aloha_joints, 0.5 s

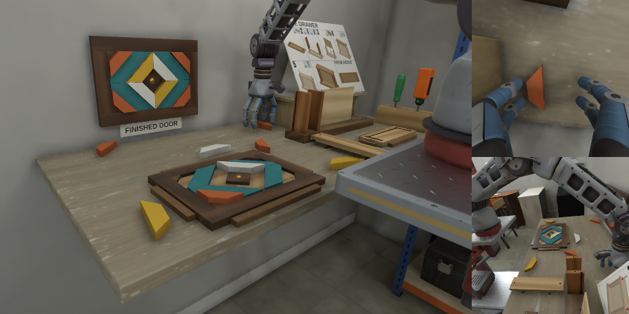R joints 19 67 61 0 51 -120, 924 -242 29, 1 0 -100, -18 98 0, 88, tips 19 -52 146, 18 52 147, -18 52 147, -18 -52 147. Torso joints 492. Camera 158 526 287, 71 -62 -34, -64 -76 4
[0.338, 1.167, 1.072, -0.002, 0.896, -2.092, 0.70, 0.019, -0.052, 0.146, 0.018, 0.052, 0.147, -0.018, 0.052, 0.147, -0.018, -0.052, 0.147, 0.492]

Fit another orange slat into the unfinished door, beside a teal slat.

[0.338, 1.176, 1.072, -0.002, 0.887, -2.092, 0.70, 0.019, -0.052, 0.147, 0.018, 0.052, 0.147, -0.018, 0.052, 0.147, -0.018, -0.051, 0.147, 0.492]
